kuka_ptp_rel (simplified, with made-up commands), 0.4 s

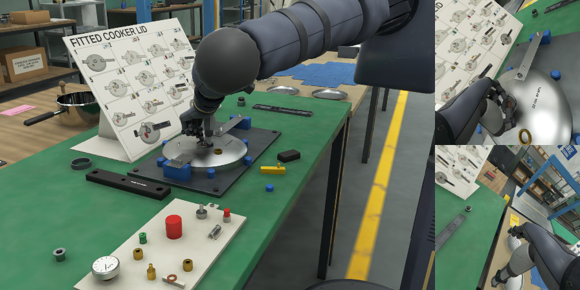R joints 92 102 -83 124 -100 64 -155, 417 -436 254, 0 0 -100, 100 0 0, 96, tips 15 -12 123, 21 106 124, 4 106 125, -13 107 122, -28 104 102. L joints 60 71 -90 121 44 -39 37, 450 241 43, 0 0 -100, -87 50 0, 9, tips 18 -29 106, 18 -64 107, 6 -44 70, -10 -41 62, -22 -40 56. Torso joints 755. Camera -137 1005 457, 53 -75 -39, -82 -58 -1

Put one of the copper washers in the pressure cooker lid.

R: PTP_REL {A1 0.10, A2 0.13, A3 0.16, A4 0.41, A5 -0.07, A6 0.22, A7 0.26}
L: PTP_REL {A1 4.15, A2 8.39, A3 -0.84, A4 2.19, A5 16.44, A6 4.08, A7 -20.24}
L: GRIP(15.6)
L: SET_thumb({thumb_x 0.0, thumb_y 2.7, thumb_z 0.1})
L: SET_index({index_x -0.2, index_y -1.0, index_z -0.7})
L: SET_middle({middle_x 0.0, middle_y 0.0, middle_z 3.0})
L: SET_ring({ring_x 0.0, ring_y -0.1, ring_z 1.6})
L: SET_little({little_x -0.3, little_y 0.1, little_z 1.5})
